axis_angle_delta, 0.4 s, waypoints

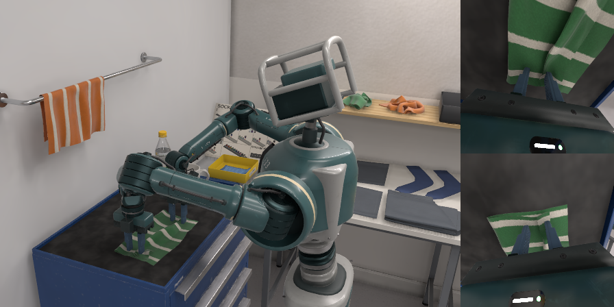R 468 -98 176, 0 0 -100, -100 1 0, 30. L 503 111 176, -1 0 -100, -100 1 1, 31. Base. Camera -194 1126 973, 34 -86 -37, -93 -37 2

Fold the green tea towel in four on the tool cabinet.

right position: -0.4 0.1 0.0; rotation: -0.11 0.97 0.21 0.2; gripper: 3.1
left position: -0.4 0.0 0.2; rotation: 0.27 0.90 -0.35 0.1; gripper: 3.1
base: 0.0 0.0 0.0
